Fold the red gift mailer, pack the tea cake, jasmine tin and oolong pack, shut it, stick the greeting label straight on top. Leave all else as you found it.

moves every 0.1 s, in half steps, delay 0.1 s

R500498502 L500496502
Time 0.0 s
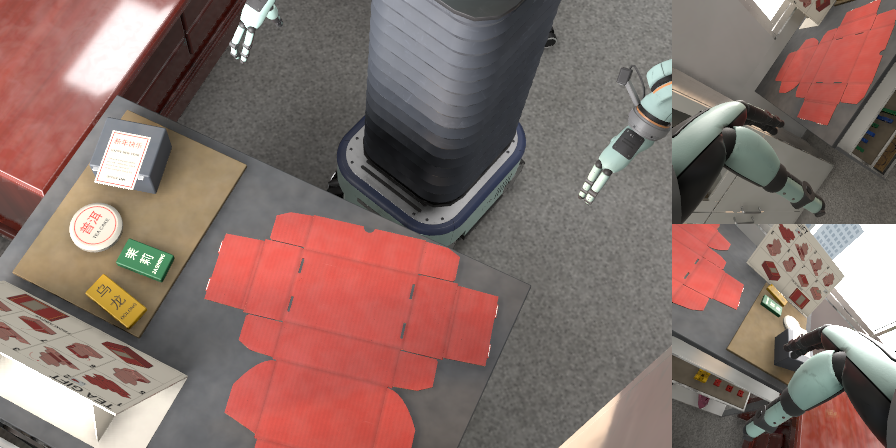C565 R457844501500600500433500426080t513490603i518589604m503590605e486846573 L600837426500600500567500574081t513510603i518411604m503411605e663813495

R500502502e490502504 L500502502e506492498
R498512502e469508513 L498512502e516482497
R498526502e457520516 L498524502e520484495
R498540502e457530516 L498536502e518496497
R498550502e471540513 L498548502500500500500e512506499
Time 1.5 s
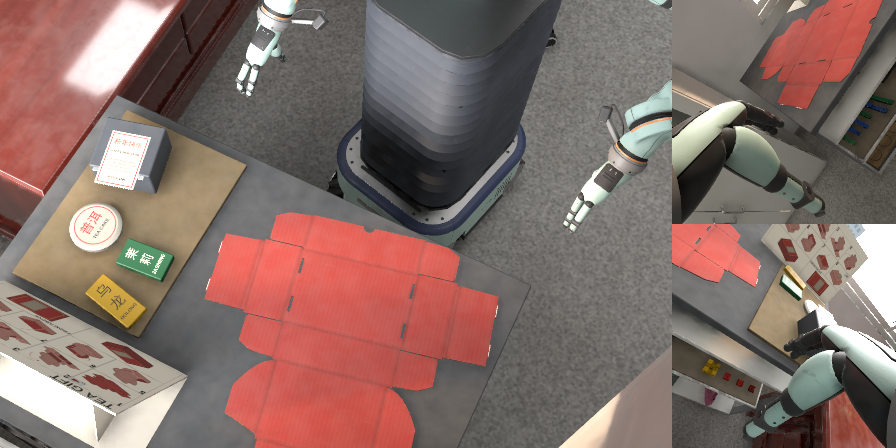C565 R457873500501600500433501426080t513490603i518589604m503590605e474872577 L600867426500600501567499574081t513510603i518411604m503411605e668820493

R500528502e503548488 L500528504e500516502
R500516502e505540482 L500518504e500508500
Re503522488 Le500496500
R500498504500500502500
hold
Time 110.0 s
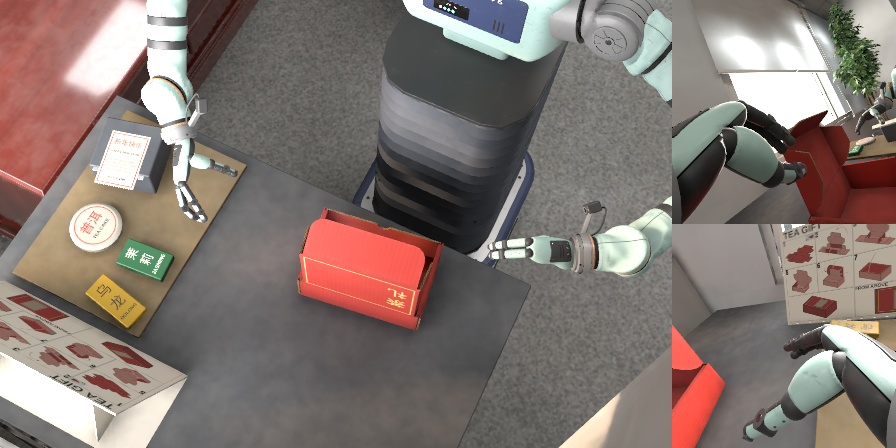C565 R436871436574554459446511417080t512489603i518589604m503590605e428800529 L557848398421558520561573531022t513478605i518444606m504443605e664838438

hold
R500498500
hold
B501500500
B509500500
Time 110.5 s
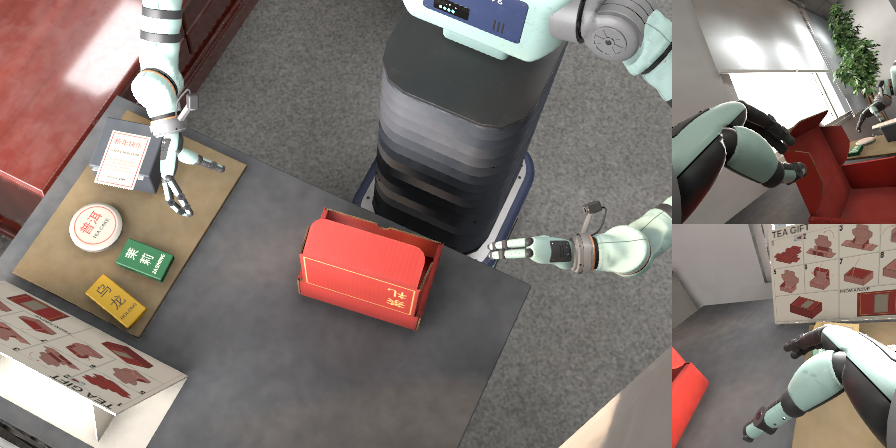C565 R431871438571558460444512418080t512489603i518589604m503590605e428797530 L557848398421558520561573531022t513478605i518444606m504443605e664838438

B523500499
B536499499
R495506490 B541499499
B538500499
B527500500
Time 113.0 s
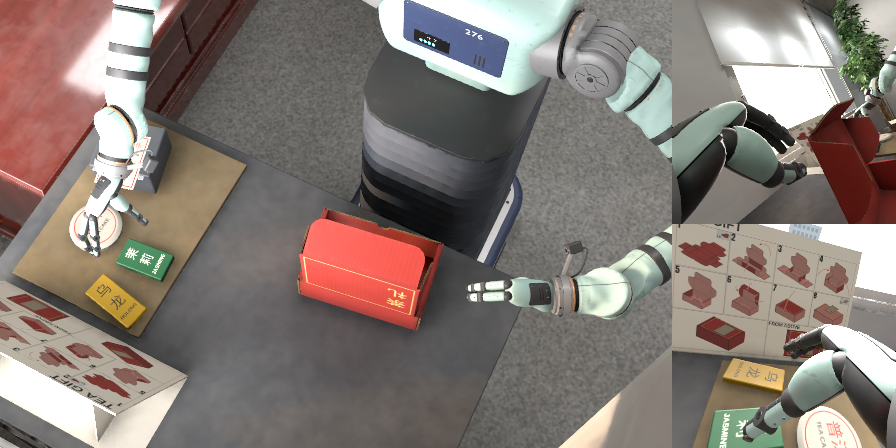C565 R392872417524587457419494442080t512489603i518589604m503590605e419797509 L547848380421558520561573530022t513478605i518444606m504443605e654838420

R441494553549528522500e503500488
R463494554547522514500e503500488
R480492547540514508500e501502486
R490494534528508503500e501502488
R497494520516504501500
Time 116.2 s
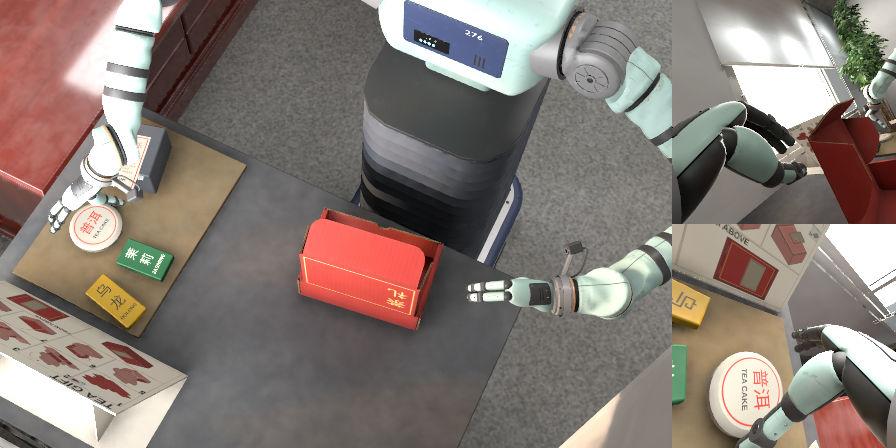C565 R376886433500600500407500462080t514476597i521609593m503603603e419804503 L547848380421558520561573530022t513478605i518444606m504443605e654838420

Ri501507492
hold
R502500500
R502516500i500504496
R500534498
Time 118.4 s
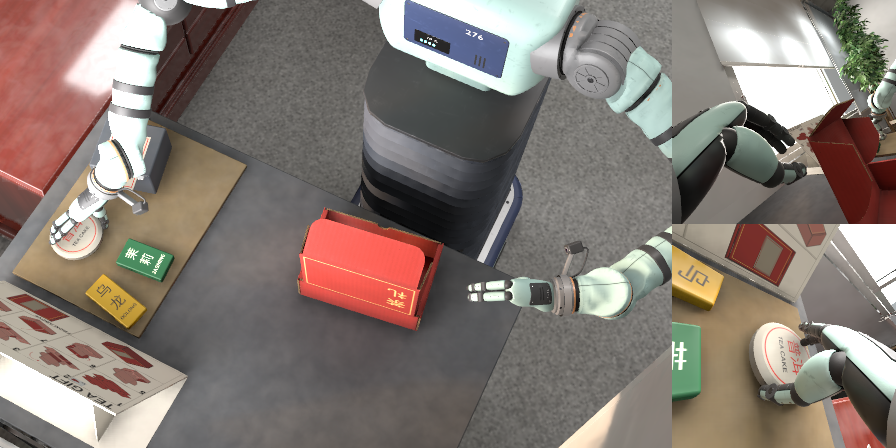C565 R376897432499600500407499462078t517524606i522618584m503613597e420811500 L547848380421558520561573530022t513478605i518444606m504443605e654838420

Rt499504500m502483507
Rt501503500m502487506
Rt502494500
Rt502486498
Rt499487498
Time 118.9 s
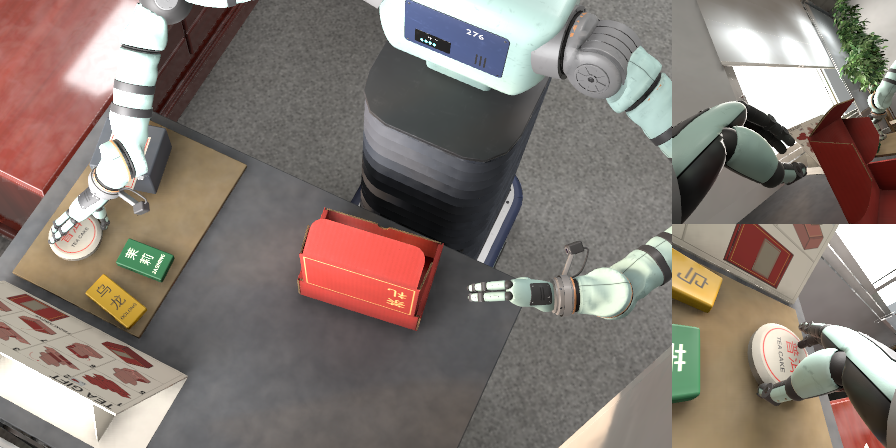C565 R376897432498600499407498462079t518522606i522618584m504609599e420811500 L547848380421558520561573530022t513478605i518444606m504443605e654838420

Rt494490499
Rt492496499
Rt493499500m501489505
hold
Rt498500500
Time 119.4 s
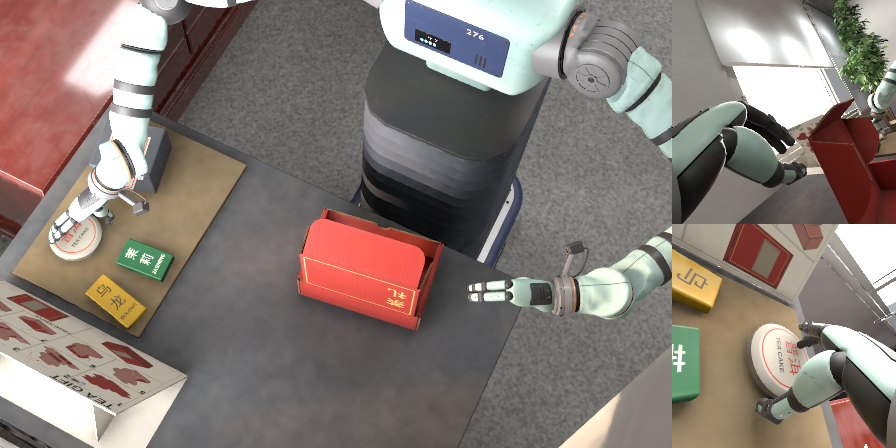C565 R376896432498600499407497462080t511510605i522618584m504608600e420811500 L547848380421558520561573530022t513478605i518444606m504443605e654838420

Rm501489505
Rm501488505
hold
hold
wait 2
R502490504
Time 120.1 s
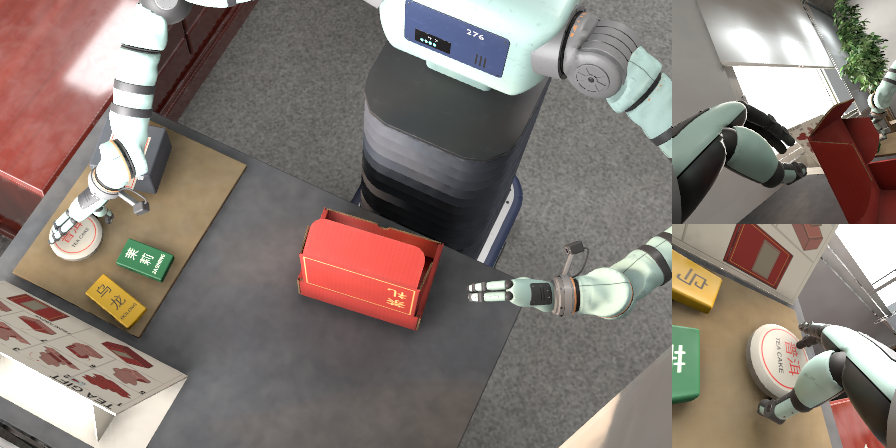C565 R376896432497600499407497462080t509510605i522618584m505607600e420811500 L547848380421558520561573530022t513478605i518444606m504443605e654838420

R500472502
R484472495502500492500m500492503
R471480489502500492500e507502472
R463484482502500494500m500498500
R463484482502500496500
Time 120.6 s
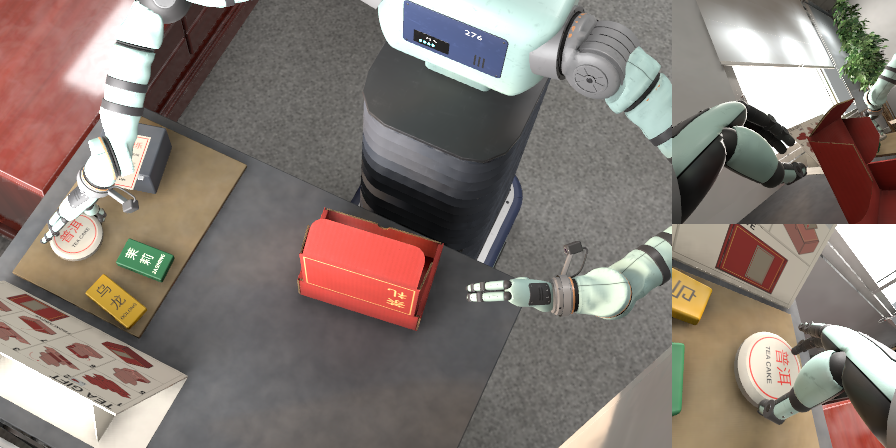C565 R372892431502600501408502462080t509510605i522618584m505596605e420809498 L547848380421558520561573530022t513478605i518444606m504443605e654838420

R478492491
R494496500
hold
hold
R502496502
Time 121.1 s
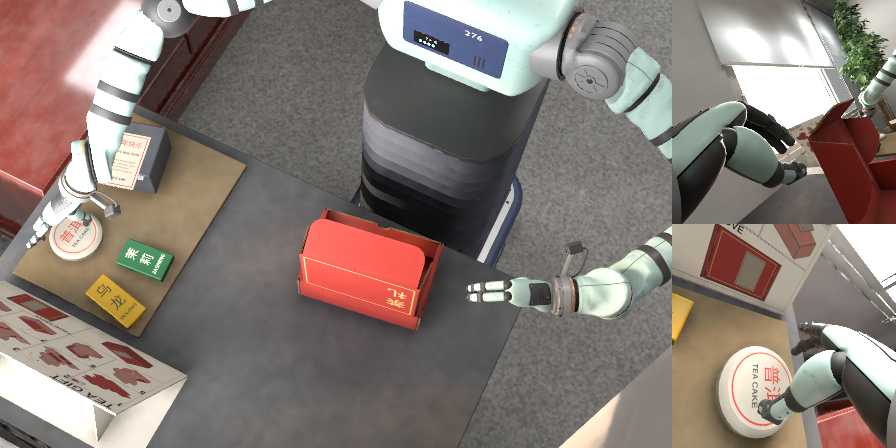C565 R367891428504600502408504462080t509510605i522618584m505594605e421812494 L547848380421558520561573530022t513478605i518444606m504443605e654838420

hold
Rt504477498m498508498
Rt505471495
Rt504472494
Rt502481493
hold
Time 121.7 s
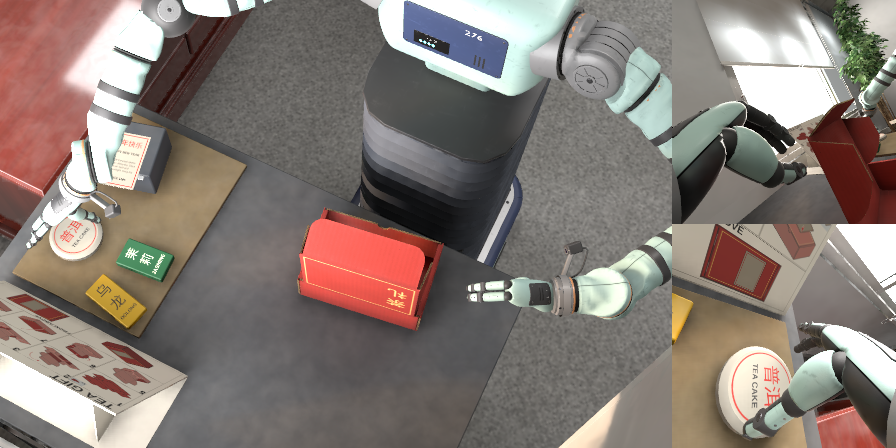C565 R367891428504600502408504462080t514486602i522618584m503602603e421812494 L547848380421558520561573530022t513478605i518444606m504443605e654838420

hold
hold
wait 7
R498512504
R496528504
R498532502
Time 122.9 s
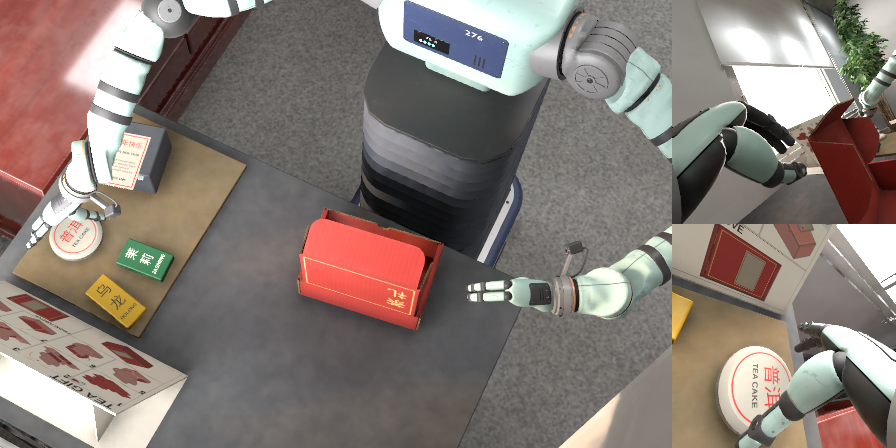C565 R367892428504600502408504462080t514478598i522618584m503602603e422813494 L547848380421558520561573530022t513478605i518444606m504443605e654838420

R502526500
R502514500
hold
hold
hold
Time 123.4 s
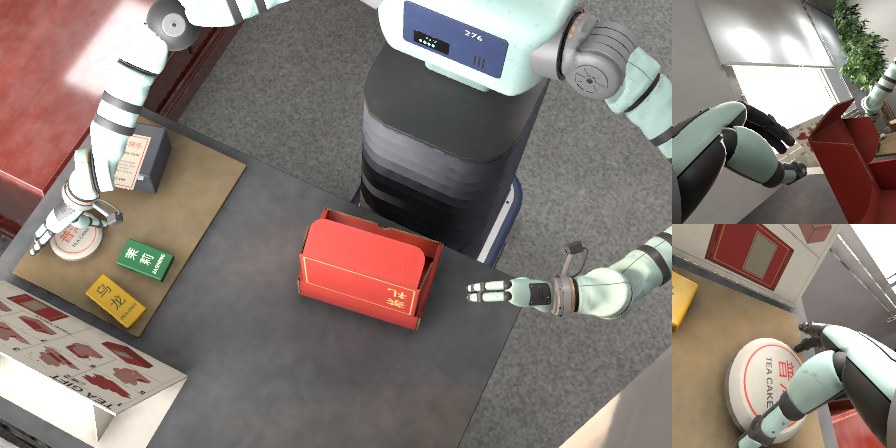C565 R367898428504600502408504462080t514478598i522618584m503602603e423818492 L547848380421558520561573530022t513478605i518444606m504443605e654838420

R502498502
R502500502498500502500
hold
R502498504500500502500
hold
hold
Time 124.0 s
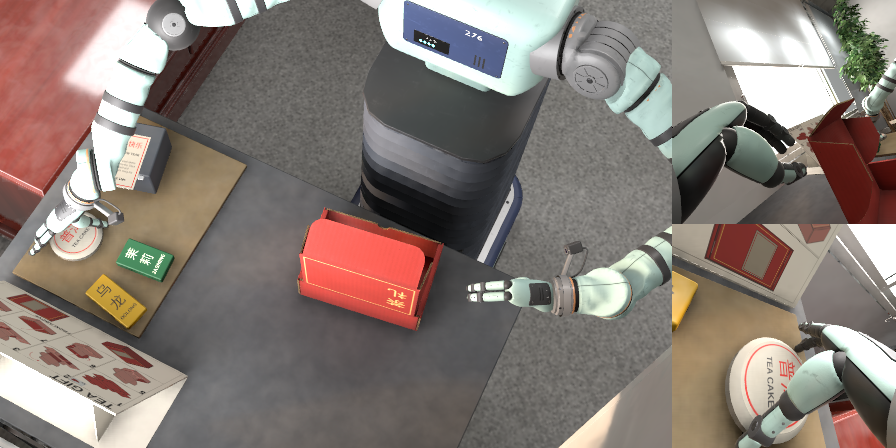C565 R367899428503600501407503462080t514477598i522618584m503602603e423818492 L547848380421558520561573530022t513478605i518444606m504443605e654838420

Rt499504502
Rt499512505
Rt498522506
Rt496528506
Rt494530504
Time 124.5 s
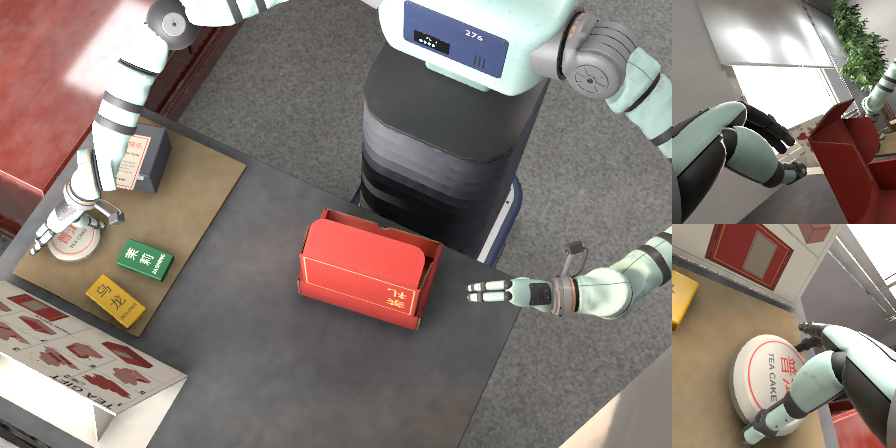C565 R367899428503600501408503462080t512488602i522618584m503602603e423818492 L547848380421558520561573530022t513478605i518444606m504443605e654838420

Rt499522503
Rt505516503m501495503
Rt504513502m501487506
Rt504512502m501485506
Rt504511502
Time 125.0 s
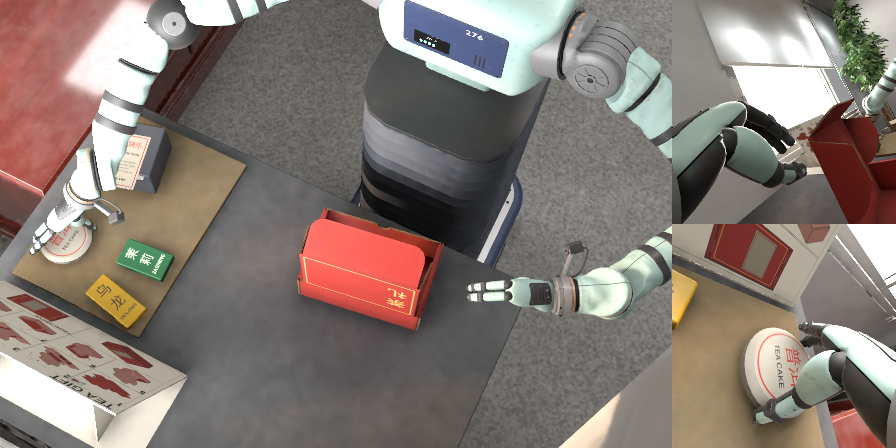C565 R367898429503600501408503462080t510502604i522618584m503609600e423818492 L547848380421558520561573530022t513478605i518444606m504443605e654838420

Rm501487505
hold
R504498500
R504492500
R504482500
R510466502500492500500
R522450507498482500500
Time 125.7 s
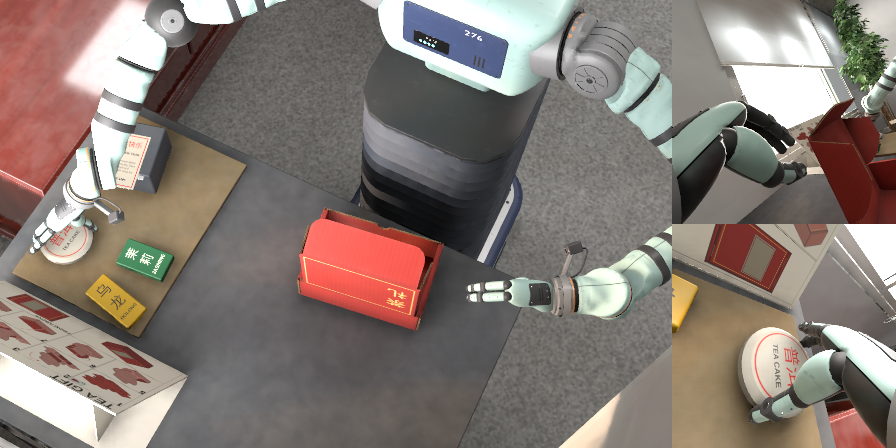C565 R367897428503600502408503461080t513501605i522618584m504608600e422816492 L547849380421558520561573530022t513478605i518444606m504443605e654838420

R536436510498474500500
R548428510500468500500e490440550
R562430511500464500500
R571436514500464498500
R581446514500462498500
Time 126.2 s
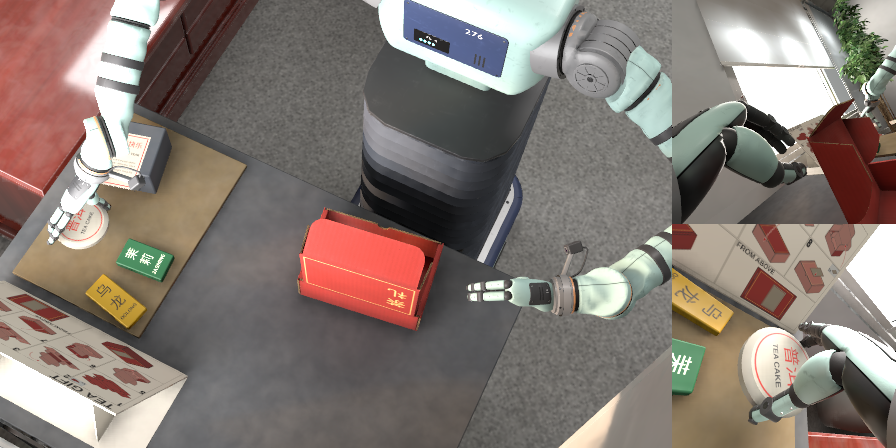C565 R379880430501600501422502437080t514501605i522618584m504608600e419802506 L547848380421558520561573530022t513478605i518444606m504443605e654837420

R587454514500462498500
R593466515502462498500
R597474515502462498500
R597482515500462498500
R597488515500460498500
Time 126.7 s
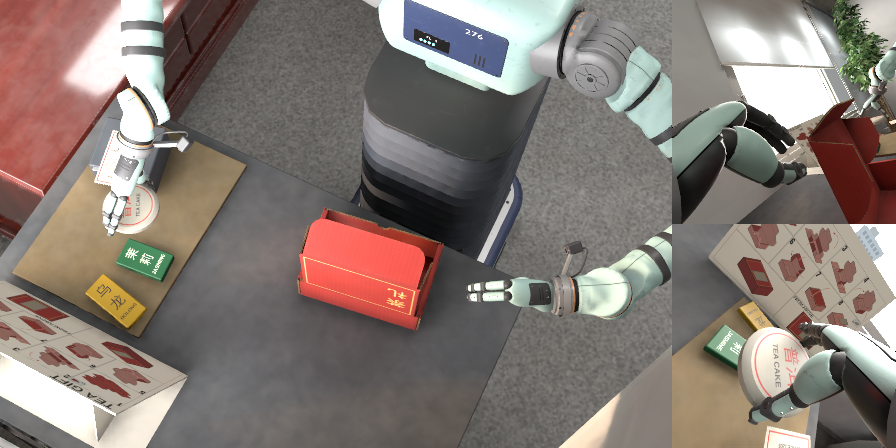C565 R403871434500600502449502414080t514501605i522618584m504608600e419794519 L547848380421558520561573530022t513478605i518444606m504443605e654838420

R597492515500460498500
R599496513500462498500
R599498513500462498500e502492502
R599500513500462498500
R598500511502462498500
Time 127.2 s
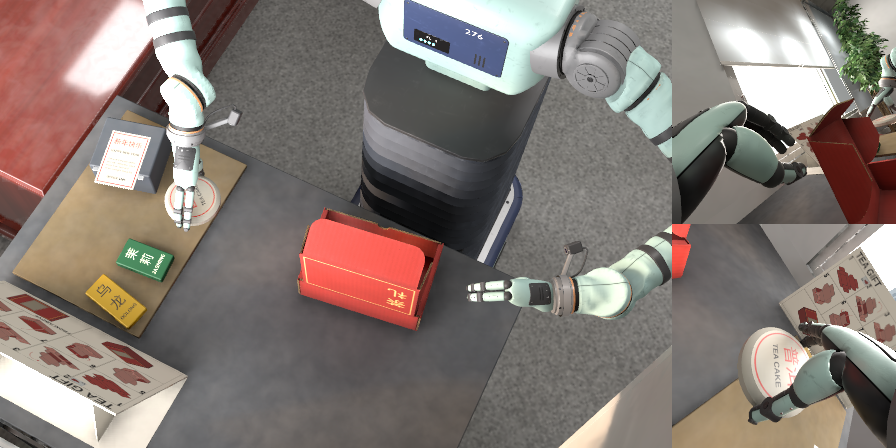C565 R430870437499600502483502402080t514501605i522618584m504608600e419792525 L547848380421558520561573530022t513478605i518444606m504443605e654838420

R600502509502460498500
R600502507500462498500
R600502505500462498500
R598504503500462498500
R598504499500462498500
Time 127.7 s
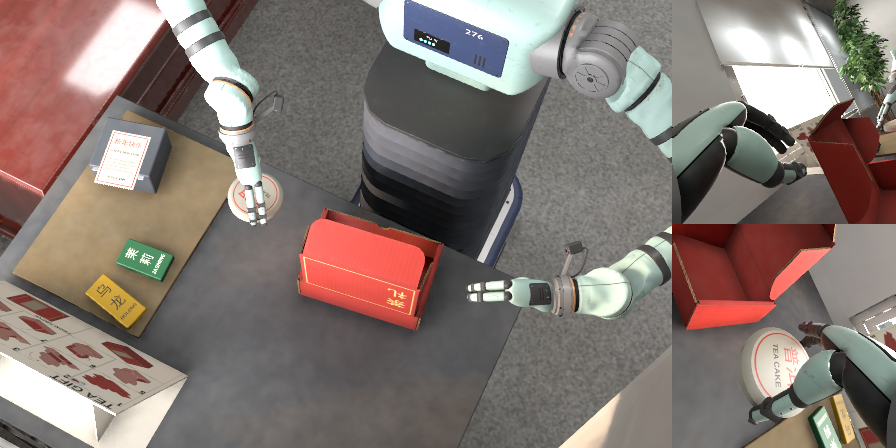C565 R456871439499600503518503402080t514501605i522618584m504608600e419793519 L547848380421558520561573530022t513478605i518444606m504443605e654838420

R598504493500462498500e505504432
R597504487500464498500
R595504477500470500500
R594504469500478500500
R590506456498488498500
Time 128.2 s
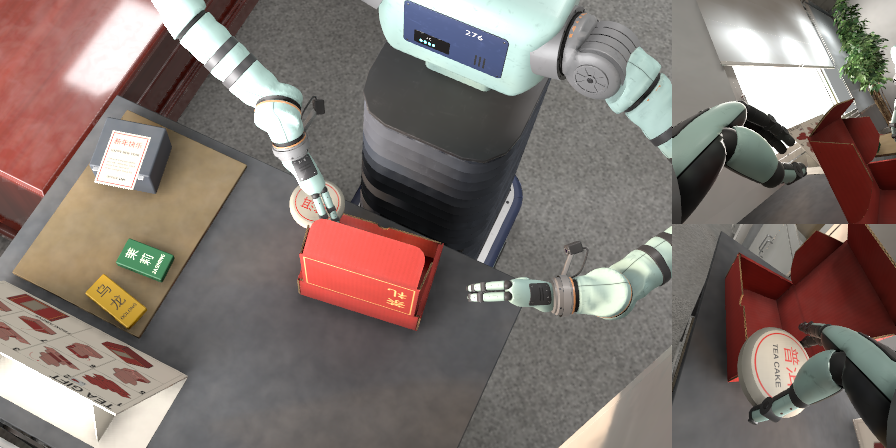C565 R483873435498600503548504412080t514501605i522618584m504608600e421796500 L547848380421558520561573530022t513478605i518444606m504443605e654838420

R585510444
R573512436
R559512431
R545510436
R531508447
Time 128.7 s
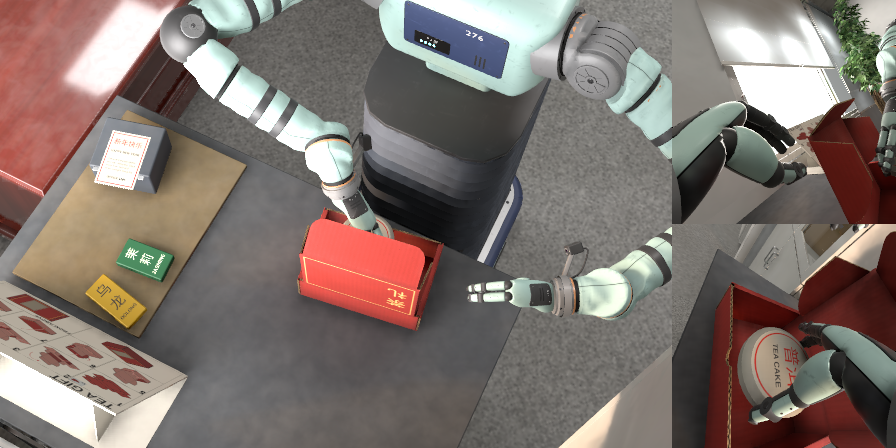C565 R503877418499600503551503414080t514501605i522618584m504608600e432803475 L547849380421558520561573530022t513478605i518444606m504443605e654838420

R513504471
R502498492
hold
hold
hold
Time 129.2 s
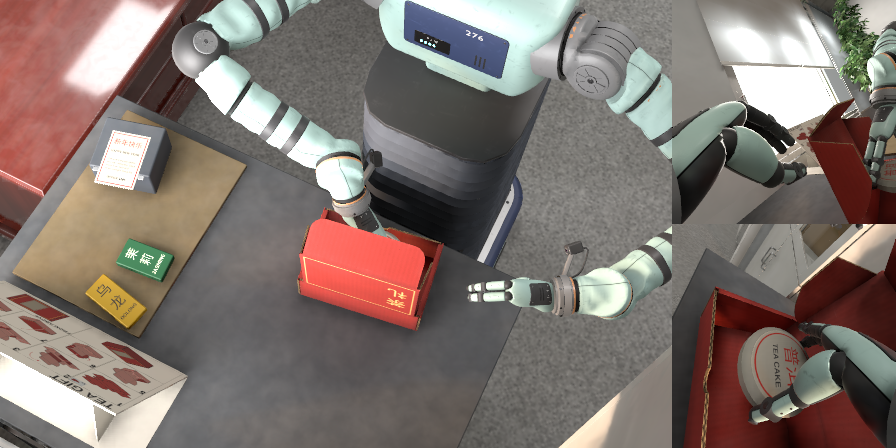C565 R506878412499600502551502414080t514501605i522618584m504608600e437805468 L547848380421558520561573530022t513478605i518444606m504443605e654838420

hold
R498498502
R496498502
Re506492496
hold
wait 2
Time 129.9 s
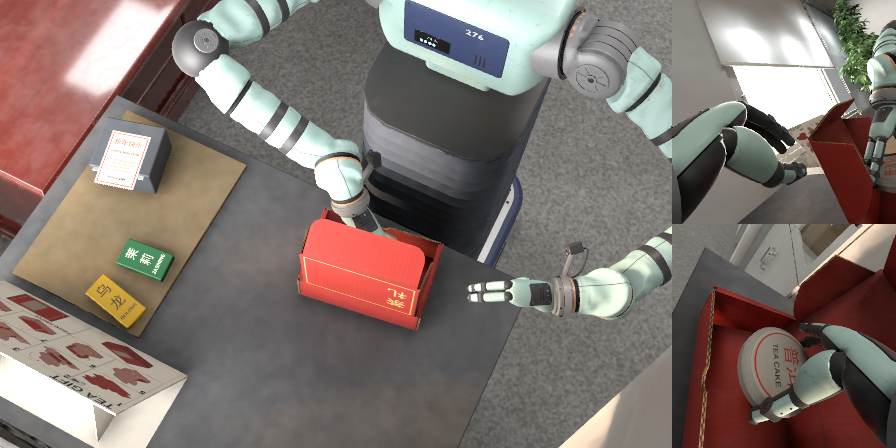C565 R506878412499600502551502414080t514501605i522618584m504608600e437804468 L547848380421558520561573530022t513478605i518444606m504443605e654837420

R498524502
R498548504
R500554504500500500500
R500548504
R500540504
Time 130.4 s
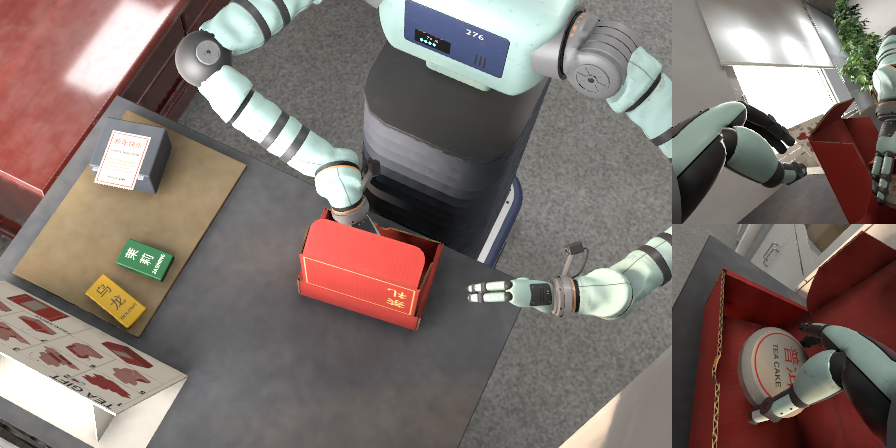C565 R506887412499600502551503414080t514501605i522618584m504608600e438811468 L547849380421558520561573530022t513478605i518444606m504443605e654837420

R500534502
R500530504
R500524504
R500516502
R500510502500498500500
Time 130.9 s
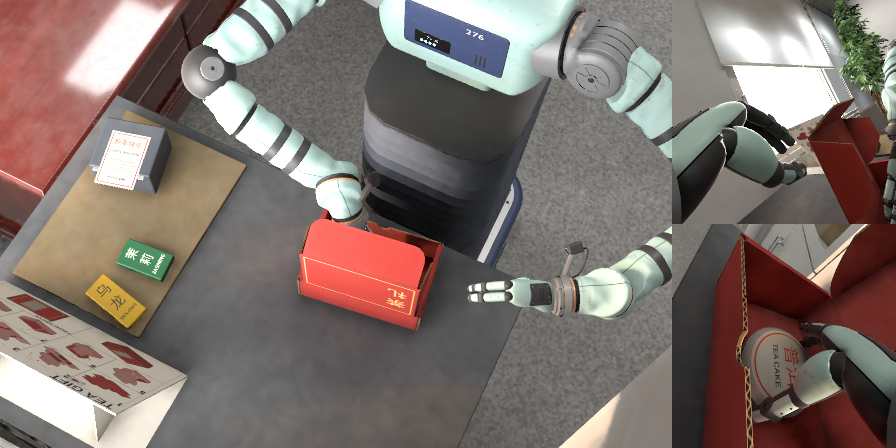C565 R506897412499600502551503414080t514501605i522618584m504608600e438820468 L547849380421558520561573530022t513478605i518444606m504443605e654837420

R498504502
hold
hold
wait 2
Rt506494500m500505498
Rt504476493m500509495
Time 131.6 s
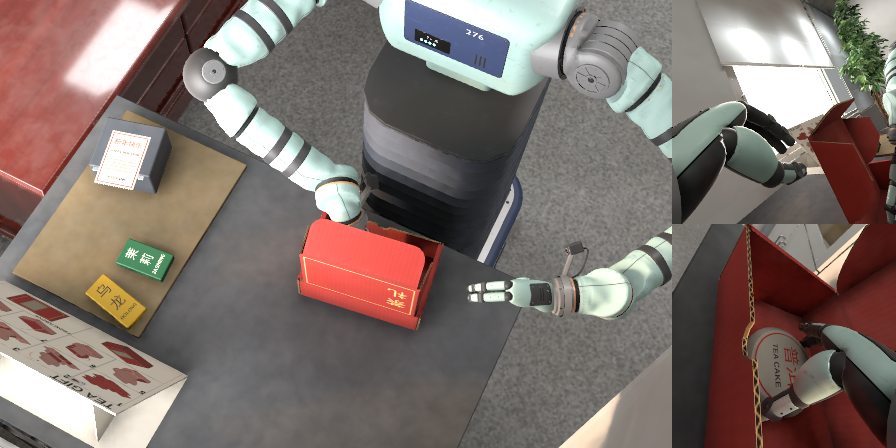C565 R506899412499600503552503415080t514501605i522618584m504608600e439821468 L547849380421558520561573530022t513478605i518444606m504443605e654837420

Rt506477493m500511494
R500498504t506481492m500506496
Rt497492496m500499501
Rt493497498m500495503
Rt491500500m500495503
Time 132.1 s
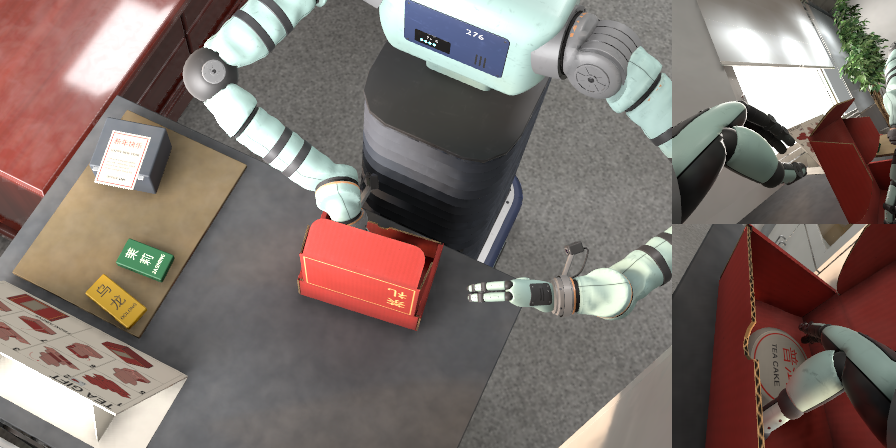C565 R506899412499600502552503415080t521478598i522618584m504617595e439821468 L547849380421558520561573530022t513478605i518444606m504443605e654837420

hold
Rt497500500
hold
hold
R500490502t501511505i497479516m500480507
R500478502i496475518
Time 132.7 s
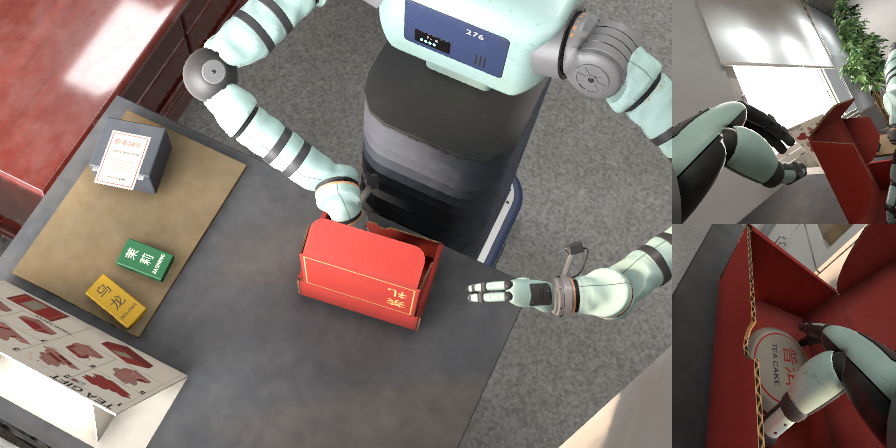C565 R506899412499600503552503415080t512478598i522618585m504612598e439821468 L547849380421558520561573530022t513478605i518444606m504443605e654837420

R498456496
R494434494i498485508m500490502
R486420505m500495501
R477416523m500497500
R464424544
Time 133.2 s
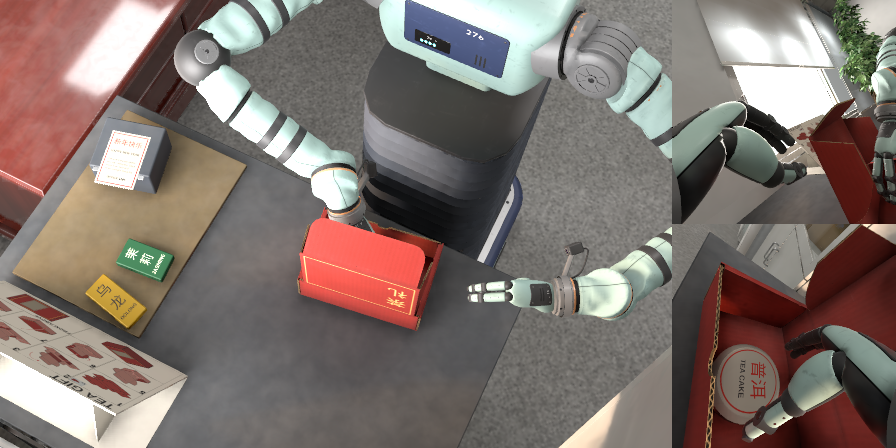C565 R504884412499600502552502415080t513489603i518590604m504590606e437810469 L547849380421558520561573530022t513478605i518444606m504443605e654838420

R449438562
R436458571e456452578
R428474573
R421484566
R415492558502502500500
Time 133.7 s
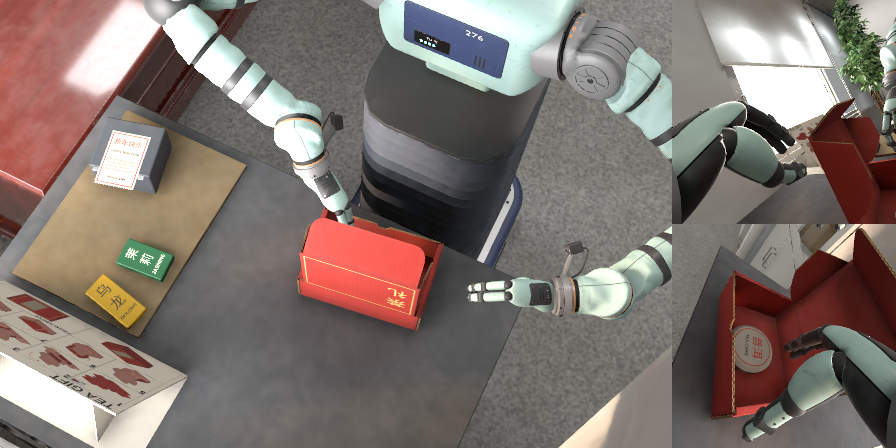C565 R488872429499600502552502415080t513489603i518589604m504589605e425796488 L547848380421558520561573530022t513478605i518444606m504443605e654838420

R408502545502510504500
R402508529500518508500
R401510513499526512500
R402512499499532516500
R403514485499534516500
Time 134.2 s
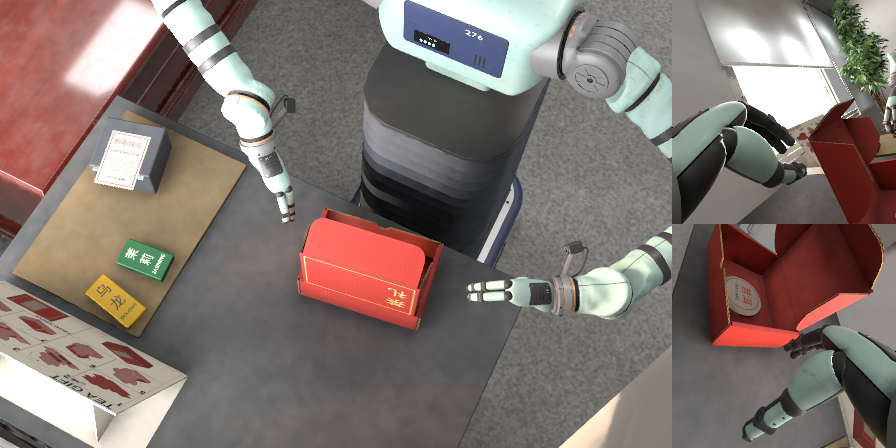C565 R462873436493600502538504407080t513489603i518589604m504589605e419794510 L547848380421558520561573530022t513478605i518444606m504443605e654838420

R403514475499534516500
R405514467497534516500e501506482
R410514463497534516500
R410514460497536516500
R412514458497534516500
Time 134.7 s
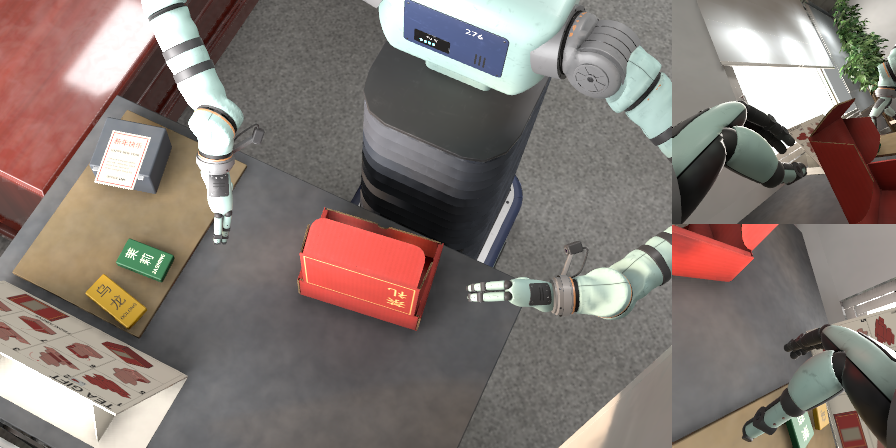C565 R436878428481598505506506400080t513489603i518589604m504589605e419795510 L547848380421558520561573530022t513478605i518444606m504443605e654837420

R412516458497534518500
R412516460497534518500
R414518466497532516500
R417518474497530516500
R427518484497526514500
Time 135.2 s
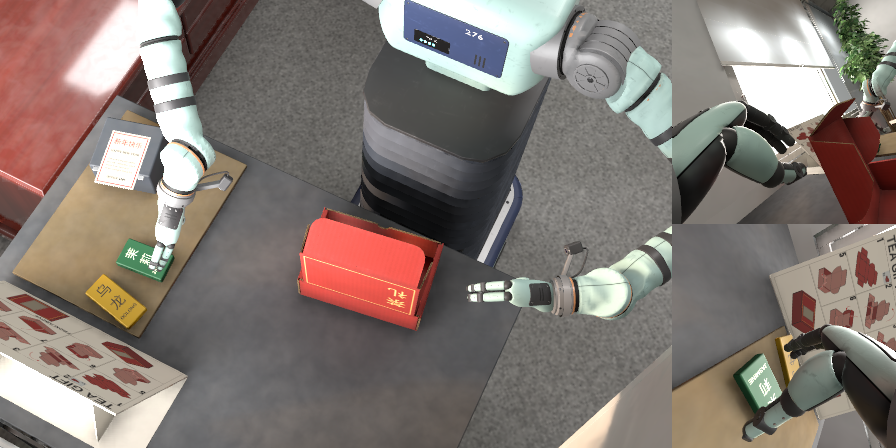C565 R411883417470595512474504403080t513489603i518589604m504589605e420802500 L547848380421558520561573530022t513478605i518444606m504443605e654837420

R442514491497522512500
R468508496
R490500500498504504500
hold
hold
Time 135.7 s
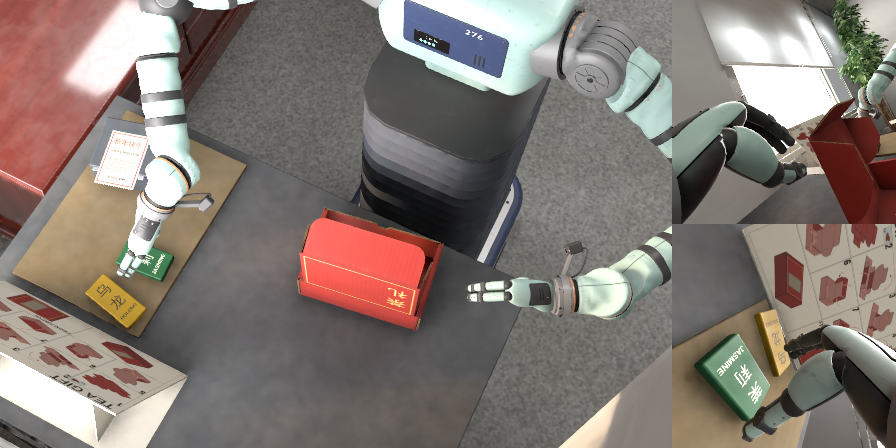C565 R400886415466593515461500408080t513489603i518589604m504589605e421806495 L547848380421558520561573530022t513478605i518444606m504443605e654837420

hold
hold
R502498502
hold
R502498502
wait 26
R500516500t500505501i500497501m500499500e505508486
R500536500t500506501i500495501m500495500
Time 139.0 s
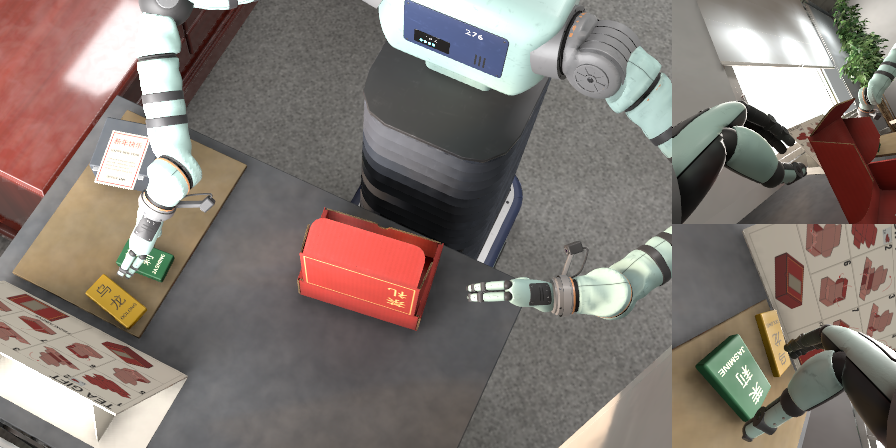C565 R401886415465593514461500408080t513489603i518589604m504589605e421806495 L547848380421558520561573530022t513478605i518444606m504443605e654838420

R498540500i500495501
R498536500t500503501i500498501m499500500
R498530502t500501500i500499500m500498500
R498522504
R500512504
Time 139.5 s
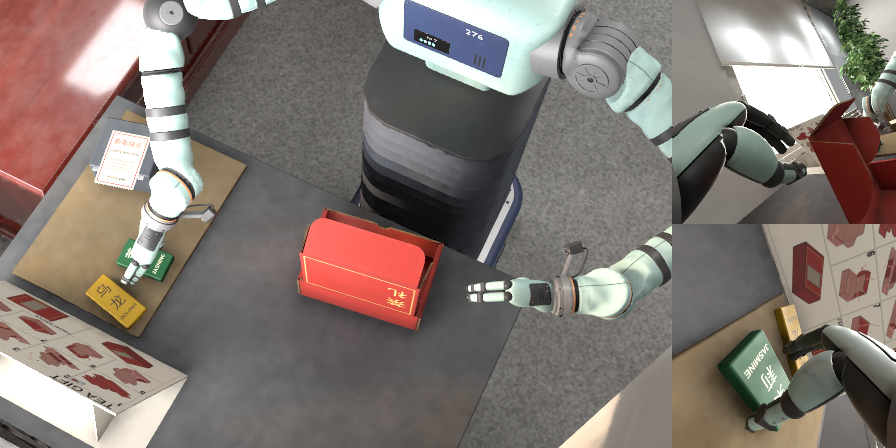C565 R400896415465593515461500408077t513495605i517585606m503586605e422812492 L547848380421558520561573530022t513478605i518444606m504443605e654837420

Rm500499500
hold
hold
Rt499507500i501495500m500494500
Rt499512500i501489500m500489500
Rt500513500i501488500m500488500
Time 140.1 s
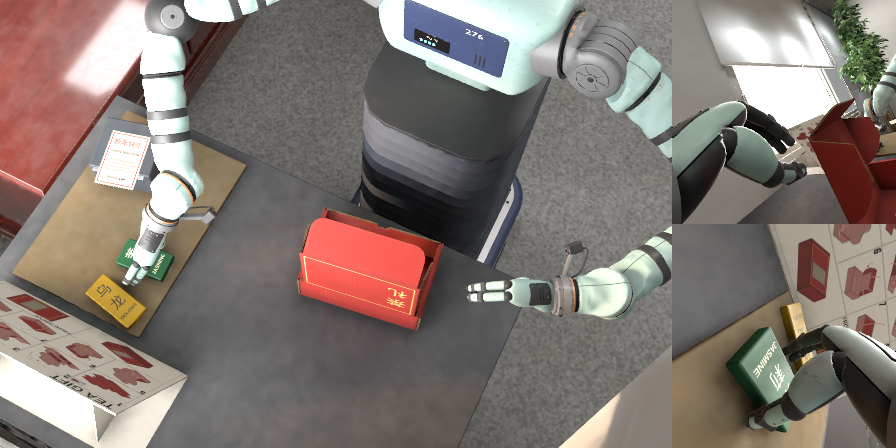C565 R400898415465593514461500408070t513499604i517582605m504581605e423814491 L547848380421558520561573530022t513478605i518444606m504443605e654837420

Ri500488500m500488500
Rt500497500i500487500m500488500
Rt500502500i500498500m499500500
Rt500514499i500496500m500499499
Rt501527497i500493500m500499499
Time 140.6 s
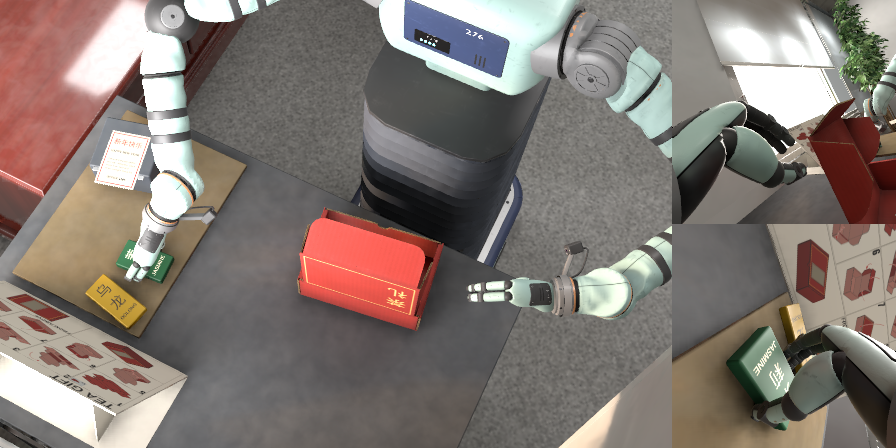C565 R400898415465593514461499408053t513504604i517571605m503570606e423814492 L547848380421558520561573530022t513478605i518444606m504443605e654837420

Rt501529495i500487499m500493498
Rt501526495i500486499m500490498
Ri500484499m500488498
hold
R510494502
R528484503
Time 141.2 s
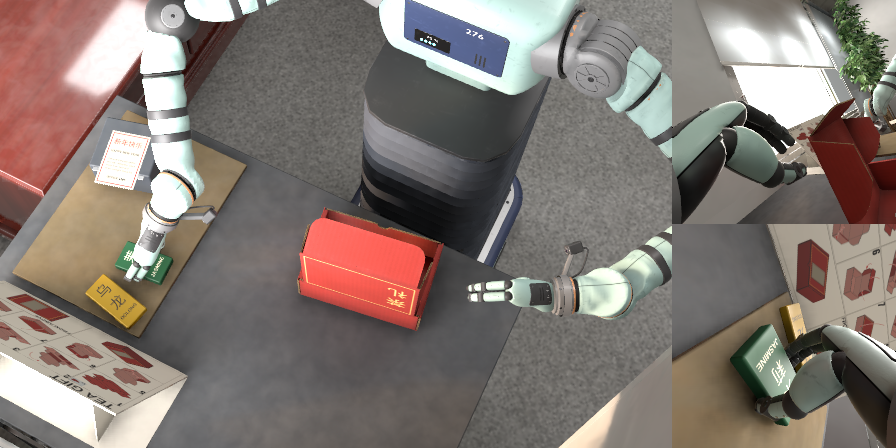C565 R400898415465593514461500408049t513510605i517572605m503572605e423814492 L547848380421558520561573530022t513478605i518444606m504443605e654838420

R550472504
R568464507500498500500
R580460512e500472498
R589458514
R595460517
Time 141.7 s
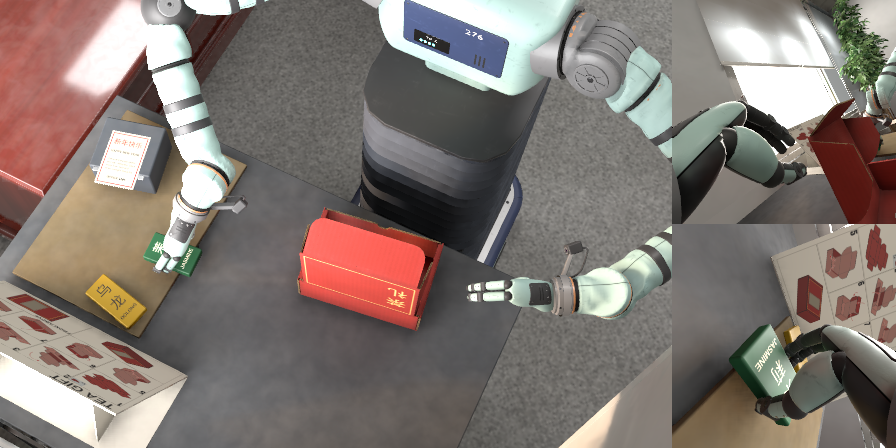C565 R417890417465593513463499407049t513510605i518572605m503572605e422809493 L547849380421558520561573530022t513478605i518444606m504443605e654838420

R597462521502498498500
R599466527
R599468531e513484473
R598472535500498500500e516484469
R598476537
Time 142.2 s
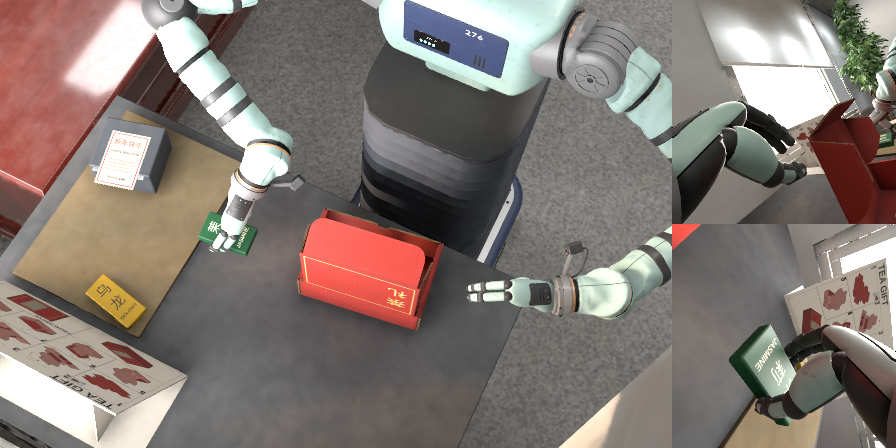C565 R443881423465593513464499407049t513510605i518572605m503572605e423804490 L547848380421558520561573530022t513478605i518444606m504443605e654838420

R596478539502498500500
R598480539
R600482533
R603484523
R604486507502498500500
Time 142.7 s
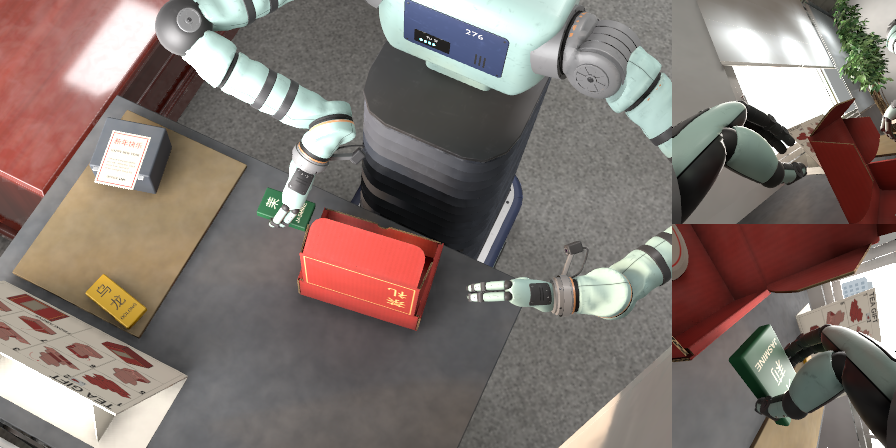C565 R470876433465593513465499406049t513510605i518572605m503572605e430802477 L547848380421558520561573530022t513478605i518444606m504443605e654838420

R603490489
R596496469500498500500
R587500448
R575504438500498498500
R561508431
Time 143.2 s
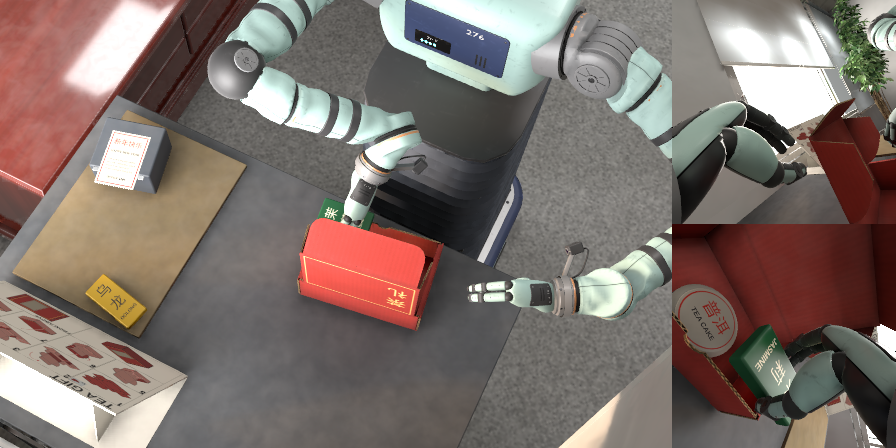C565 R496876424464592513467500406049t513510605i518572605m503572605e452801456 L547849380421558520561573530022t513478605i518444606m504443605e654838420

R547510434
R537510442498498498500
R524508459
R509502482
hold
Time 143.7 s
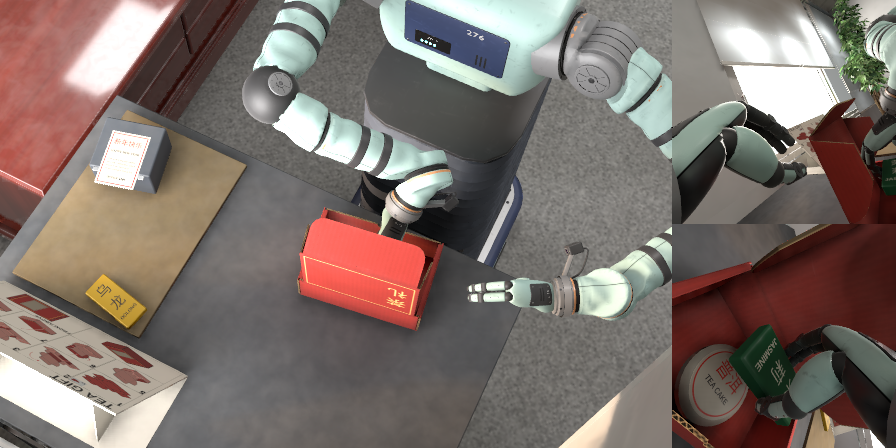C565 R507879409464593513467501406049t513510605i518572605m503572605e465807449 L547849380421558520561573530022t513478605i518444606m504443605e654837420

hold
hold
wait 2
R498496504
hold
hold
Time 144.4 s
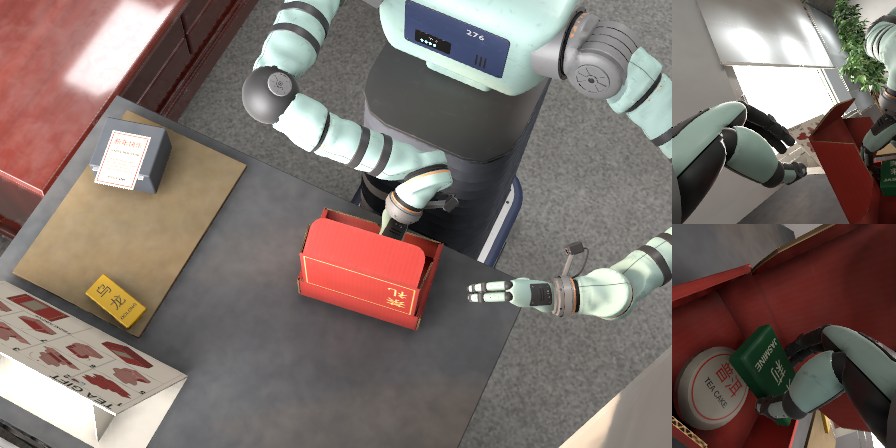C565 R507879409465593512468500405049t513510605i518572605m503572605e465807449 L547849380421558520561573530022t513478605i518444606m504443605e654837420

hold
R498522502
R496546502
R496550504
R498542504
